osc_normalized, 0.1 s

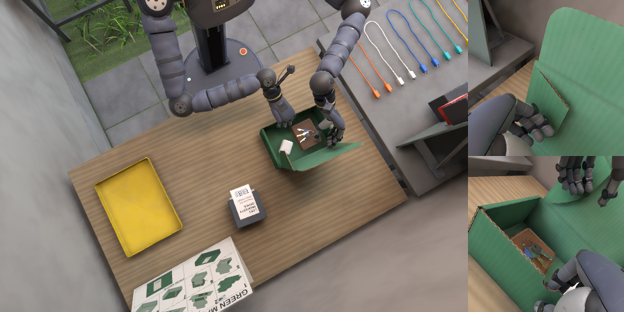R 530 31 48, 15 2 -99, 97 16 16, 0, tips 16 44 123, 18 56 126, 5 53 125, -13 50 121, -27 49 109. L 686 76 166, 40 -53 -75, -67 -73 16, 33, tips 15 -22 124, 21 -70 125, 4 -71 125, -12 -72 122, -28 -74 109. Base. Camera 718 -302 1174, -14 7 -99, 48 88 0

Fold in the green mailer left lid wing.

[0.000, 0.000, 0.000, 0.000, 0.000, 0.000, 1.00, 0.000, 0.000, 0.000, 0.000, 0.000, 0.000, 0.000, 0.000, 0.000, 0.000, 0.000, 0.000, 0.000, 0.000, 0.000, 0.000, 0.000, 0.000, 0.000, 0.000, 0.000, 0.28, 0.000, 0.000, 0.000, 0.000, 0.000, 0.000, 0.000, 0.000, 0.000, 0.000, 0.000, 0.000, 0.000, 0.000, 0.000, 0.000, 0.000, 0.000]
